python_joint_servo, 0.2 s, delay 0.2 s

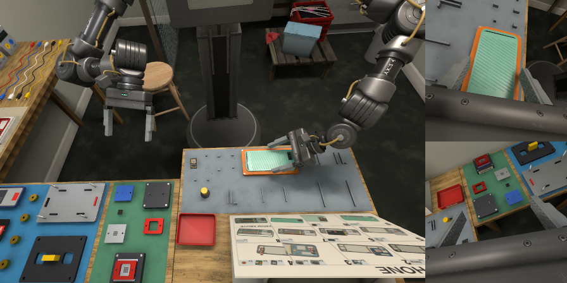R joints 41 44 -59 134 39 -104 -144, 543 -292 206, 74 -19 -64, -24 -97 1, 110. L joints 79 35 -115 78 -20 33 -128, 566 139 38, -4 -77 -64, -100 5 1, 83. Torso joints 753. Camera 874 -42 675, -52 -3 -85, 5 100 -6
right.servo_j([0.709, 0.764, -1.024, 2.340, 0.683, -1.822, -2.517])
right.gripper.move(0.110)
left.servo_j([1.374, 0.611, -2.007, 1.369, -0.354, 0.569, -2.230])
left.gripper.move(0.083)
torso.move(0.753)

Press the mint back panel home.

left.servo_j([1.375, 0.610, -2.007, 1.368, -0.355, 0.570, -2.230])
left.gripper.move(0.050)
